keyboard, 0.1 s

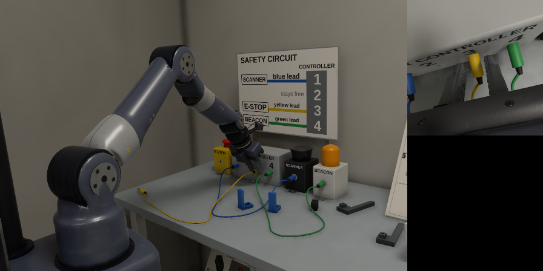R 161 402 1269, 38 85 37, 69 1 -72, 28. Base. Camera 462, -1 21 98, 100 7 0

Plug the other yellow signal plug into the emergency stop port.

> z3
